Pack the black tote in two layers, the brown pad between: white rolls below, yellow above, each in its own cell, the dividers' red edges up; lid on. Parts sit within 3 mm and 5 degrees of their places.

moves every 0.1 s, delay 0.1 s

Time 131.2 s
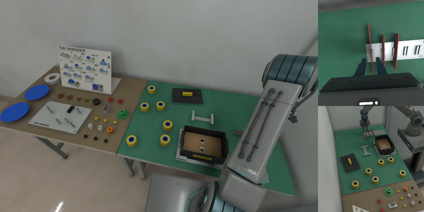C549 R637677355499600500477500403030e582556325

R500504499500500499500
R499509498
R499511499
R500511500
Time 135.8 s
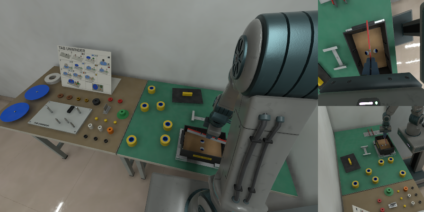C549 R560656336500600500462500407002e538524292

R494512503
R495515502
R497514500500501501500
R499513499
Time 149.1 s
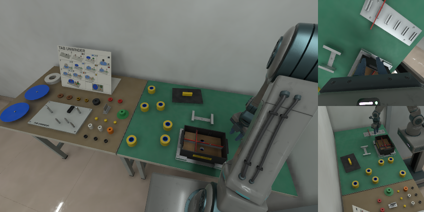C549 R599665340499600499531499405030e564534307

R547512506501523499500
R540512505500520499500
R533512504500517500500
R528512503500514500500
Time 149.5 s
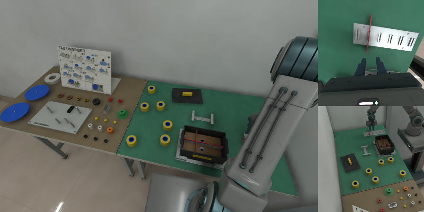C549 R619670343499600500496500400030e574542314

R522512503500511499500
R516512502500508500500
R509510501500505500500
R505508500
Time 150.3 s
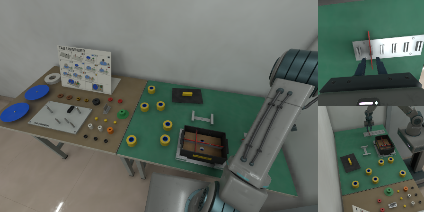C549 R630678344500600499477499403030e581551320

hold
R500506500501500500500
R499511499501499500500
R500514499
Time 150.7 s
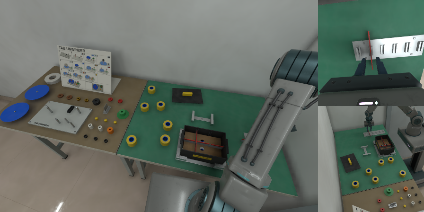C549 R630679344500600500477500403030e582551320

R499514500
R500513501
R500511500
R500508500
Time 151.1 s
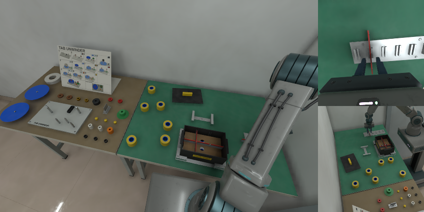C549 R630685344500600500477500403030e584554321

R500505500
hold
hold
R500500500500500500470
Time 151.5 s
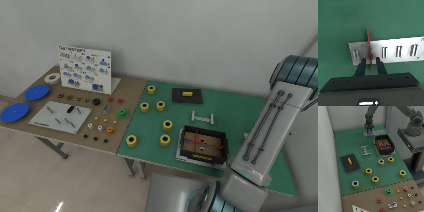C549 R630687344500600500477500403030e585556322

hold
hold
hold
hold
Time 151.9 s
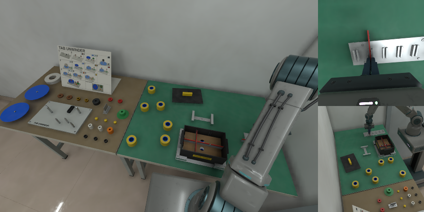C549 R630687344500600500477500403002e585556322

hold
R500490500500499500500
R499480500500497500500
R496469499500492500500
R491462497500485500500
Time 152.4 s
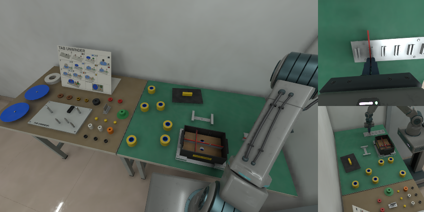C549 R630681344500600500481500402002e584553321

R479458495500478500500
R466460493500473500500
R455468491499471500500
R447477489499470500500
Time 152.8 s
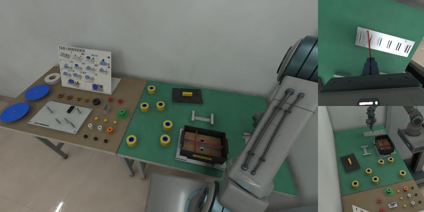C549 R619664342500600501515501401002e574540311

R444484488500470500500
R443488488500470500500
R444491488499471500500
R446492489499473501500
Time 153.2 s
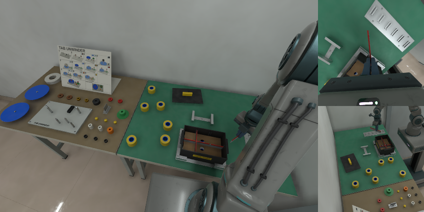C549 R595657337500600501557500418002e562529299

R452494490500476501500
R458497491500478500500
R464500493500482500500
R470503495500485500500
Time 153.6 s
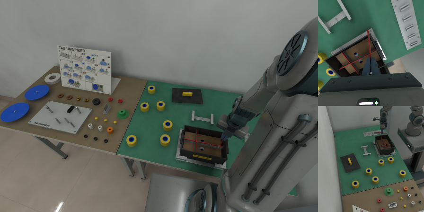C549 R575655333500600501582500443002e553524289

R477506495499488501500
R483509496499491501500
R490510498500495500500
R495508499
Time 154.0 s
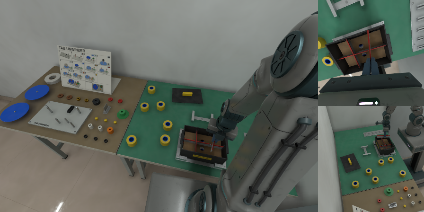C549 R565659330500600500590500457002e550524289

R499504500500499500500
hold
hold
R500500500
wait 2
R500505500
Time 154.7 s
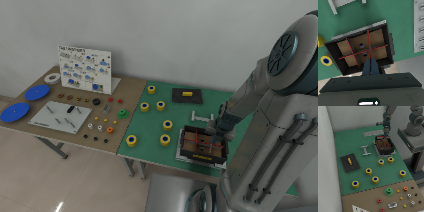C549 R565660330500600500591500459002e551524291

R500510501
R500512501
R500511500
R500507499501495500500
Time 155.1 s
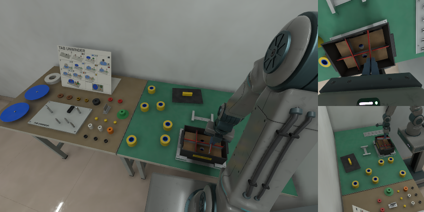C549 R565664331500600500591500459002e552526295

R501503499501489500500
R502501500500487500500
R502501500500488500500
R501502500500493500500
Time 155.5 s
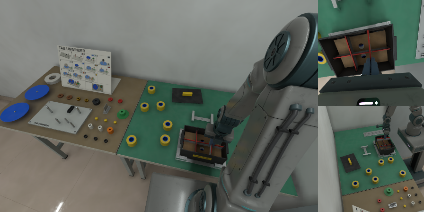C549 R565666331500600500596500471002e553527297

R500504499500497500500
R500508499
R500512500
R500516500
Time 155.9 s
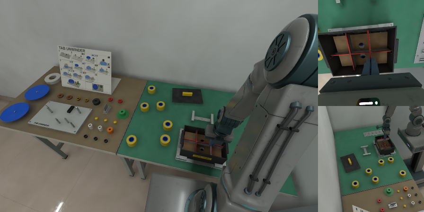C549 R565668330500600500597500478002e555528299

R500518500
R500517500
R500513500
R500507500
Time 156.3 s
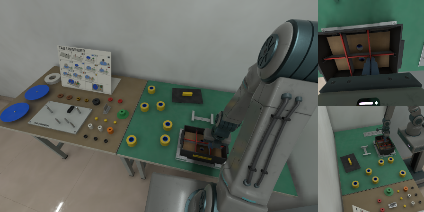C549 R565675330500600500597500478002e557532306

hold
hold
R500500500500500500500
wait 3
R500500500500500500512
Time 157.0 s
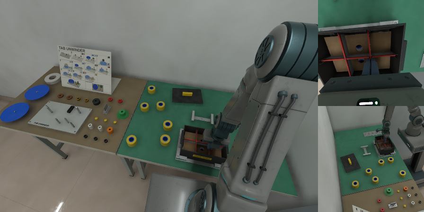C549 R565676330500600500597500478002e558533308

hold
hold
hold
R500497500500500500513
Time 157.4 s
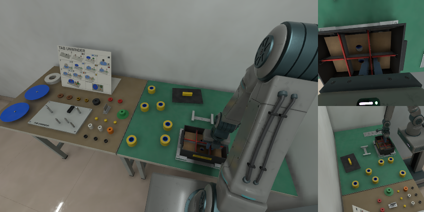C549 R565676330500600500597500478014e558533308

R499489500
R496479500
R490469501
R479466503
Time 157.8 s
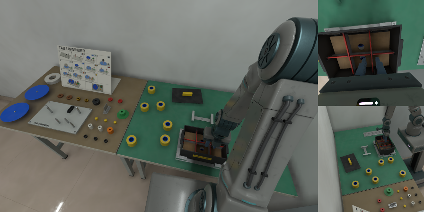C549 R564670331500600500597500477027e556530303

R463471505
R450480508
R443492509
R441503509
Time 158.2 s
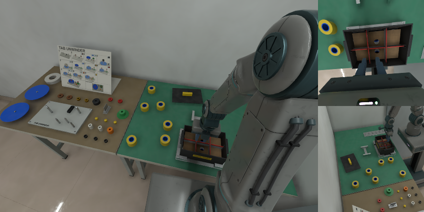C549 R547659333500600500597500477027e545524291

R441508509
R440510509
R440510509
R441511509
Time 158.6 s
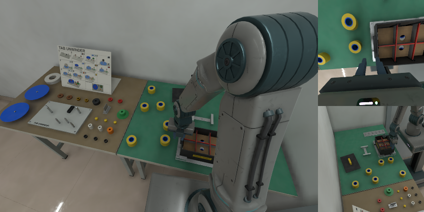C549 R521663337501600500597499478027e534526296

R441511509
R441510508
R442510508
R445510508
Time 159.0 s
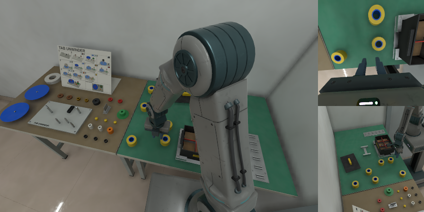C549 R496667341501600500597499478027e520532302

R450511508
R457511507
R464512505
R470512504
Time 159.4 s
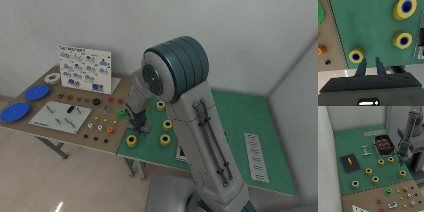C549 R475672344501600500597499477027e507539306

R477513503
R485512503500501501500
R492510502
R496507501
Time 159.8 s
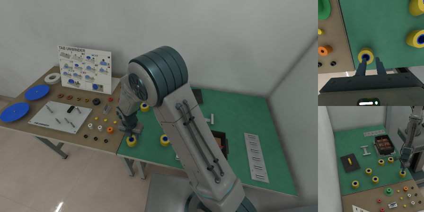C549 R466677346500600500597500477027e499545309

hold
hold
hold
hold
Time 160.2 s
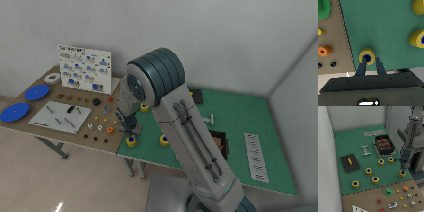C549 R466679346500600500597500477027e498546310

hold
R502503498500499500500
R504506497
R503509498
R501511500
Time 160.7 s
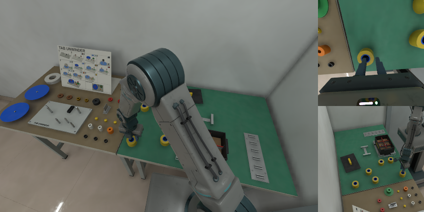C549 R467680345500600500597500477027e498547311

R500511501
R500508500
R500504500
hold
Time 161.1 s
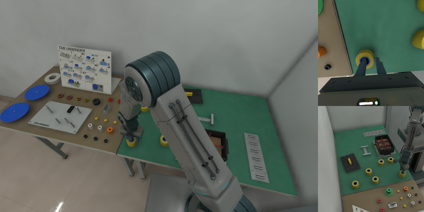C549 R467684345500600500597500477027e496549313

hold
R500500500500500500497
R500500500500500500496
hold
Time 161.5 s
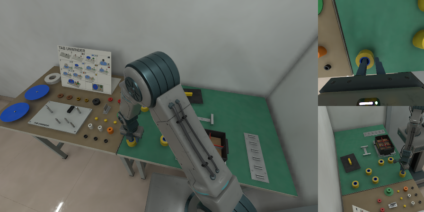C549 R467685345500600500597500477023e496550313

R501500500500500500497
hold
R500500500500500500497
hold
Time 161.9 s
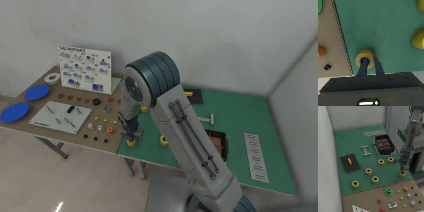C549 R467685345500600500597500477018e496550313

hold
hold
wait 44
R500490500
R501479500
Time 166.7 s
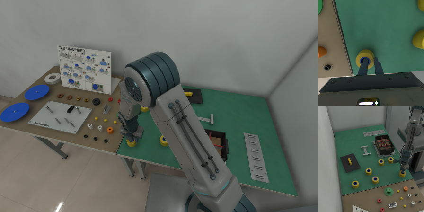C549 R467684345500600500597500477018e496550313

R505467499
R512462498
R529464497
R547470495
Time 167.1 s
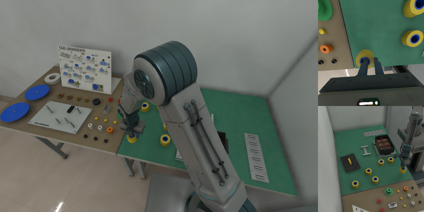C549 R471670345500600500597500477018e502542307

R558478494
R560483494
R561486494500500499500
R562487493
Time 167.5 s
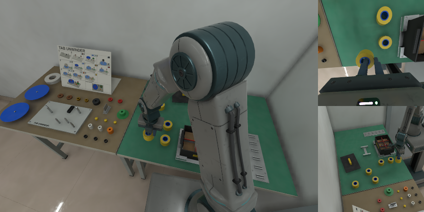C549 R495661342500600500597500477018e519531300

R562488493
R560489494
R555491494
R551492495
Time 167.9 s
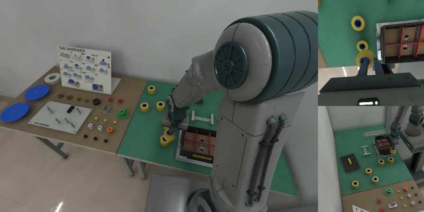C549 R521656339500600500597500477018e532525292

R545495496
R538499496
R530503497
R523506498
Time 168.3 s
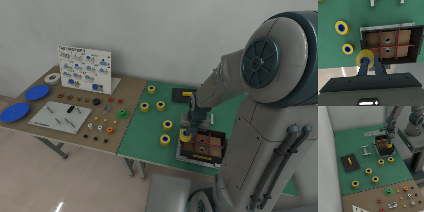C549 R539655337500600500597500477018e540523288

R514508498
R506508499
R501505500
hold
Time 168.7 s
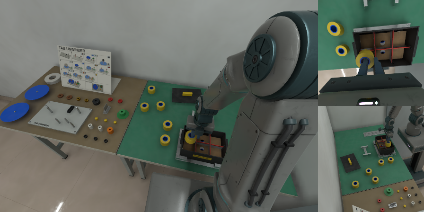C549 R544658336500600500597500477018e542524291

hold
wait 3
B499500500
B496500500
B493500500
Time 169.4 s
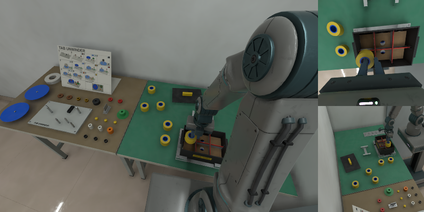C549 R544658336500600500597500477018e542524291

B492500500
B491500500
B491500500
B493500500
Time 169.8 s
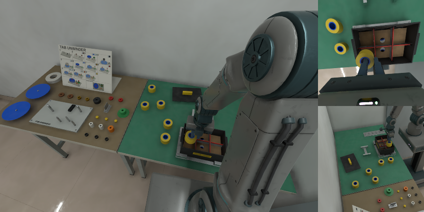C549 R544658336500600500597500477018e542524291

B495500500
hold
hold
hold
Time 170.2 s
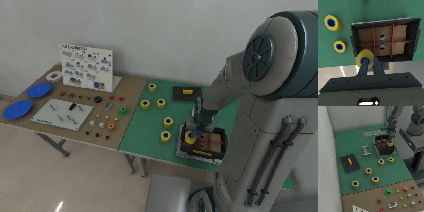C549 R544658336500600500597500477018e542524291

hold
hold
hold
hold
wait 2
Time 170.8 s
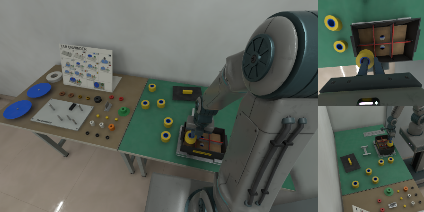C549 R544658336500600500597500477018e542524291

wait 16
R500506500
R500512499
R500517499
R500520499
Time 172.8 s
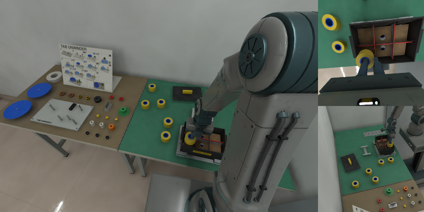C549 R544662336500600500597500477018e542525294

R500520500
R500518500
R500514500
R500511500
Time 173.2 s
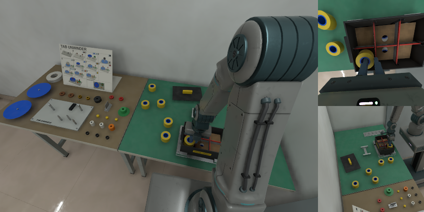C549 R544670336500600500597500477018e542529303

R500508500
R500506500
hold
hold
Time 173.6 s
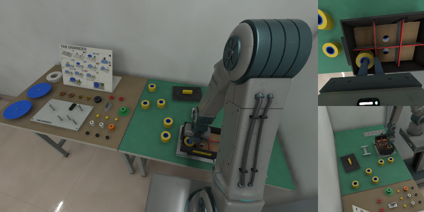C549 R544673336500600500597500477018e542531307

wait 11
R500501500500500500503
R500502500
hold
R500501500
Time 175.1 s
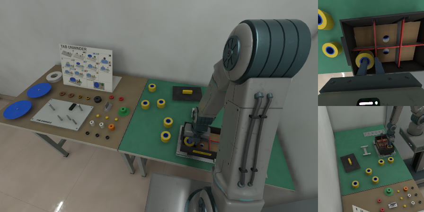C549 R544673336500600500597500478021e542532308

R500501499
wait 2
R500497500
R500491500500500500506
R498484501
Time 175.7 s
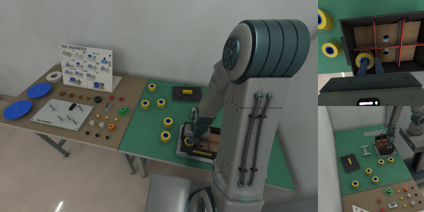C549 R544673336500600500597500477021e542531308

R493480503
R480481509
R467485515
R455493520
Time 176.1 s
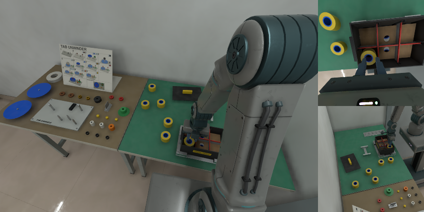C549 R540666338500600500597500477027e539528300

R449502523
R450509523500500501500
R455514520
R464517516
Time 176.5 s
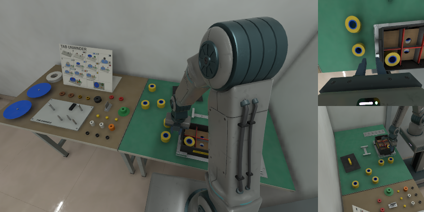C549 R520666347500600500597500477027e529531304

R471519512
R481520508
R489519505
R495515503
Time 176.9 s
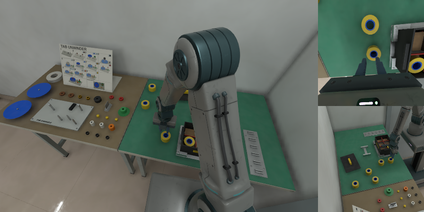C549 R507674353500600500597500477027e520538313

R498510502
R500505500
hold
hold
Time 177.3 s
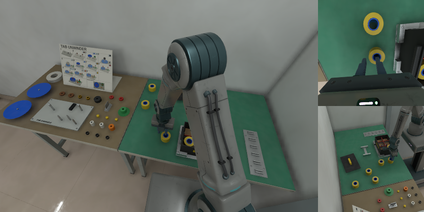C549 R506678354500600500597500477027e518541316

hold
R500500500
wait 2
R501504500
R502508499
R502510499
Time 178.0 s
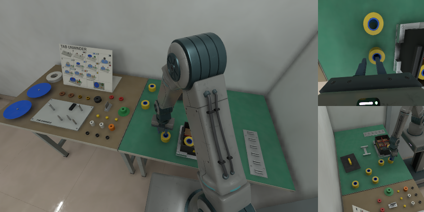C549 R506679354500600500597500477027e518542317

R501510500
R500509500
R500508500
R500505500
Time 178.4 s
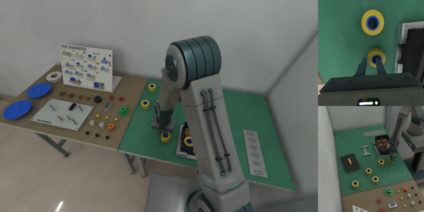C549 R506683354500600500597500477027e517544320

hold
hold
R500499500500500500497
R500500500500500500496
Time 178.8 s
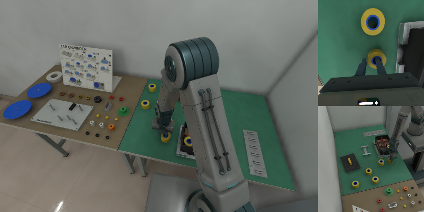C549 R506685354500600500597500477027e517545321

hold
R500500499500500500497
hold
R500500500500500500497
